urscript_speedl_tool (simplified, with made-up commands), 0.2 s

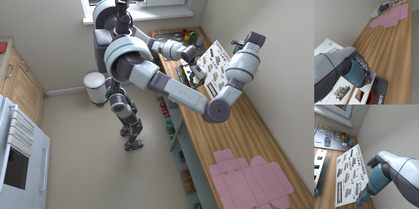R 576 782 927, 1 100 0, 34 0 94, 119, tips 21 -14 152, 30 130 154, 6 130 155. L 364 1035 909, 0 100 0, -85 0 52, 19, tips 23 -37 153, 30 -76 155, 5 -77 154. Base. Camera 2012, 6 83 56, 100 -7 0

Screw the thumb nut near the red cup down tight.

right: speedl(in_tool([0.000, 0.000, 0.000, 0.00, 0.00, 0.00]), a=5)
right: rq_move(0)
right: set_thumb([0.000, 0.000, 0.000])
right: set_index([0.000, 0.000, 0.000])
right: set_middle([0.000, 0.000, 0.000])
left: speedl(in_tool([-0.003, 0.003, 0.000, 0.01, 0.01, 1.17]), a=5)
left: rq_move(248)
left: set_thumb([-0.002, -0.028, -0.010])
left: set_index([0.000, 0.015, -0.004])
left: set_middle([0.002, 0.005, -0.001])
set_base([0.000, 0.000, 0.00])
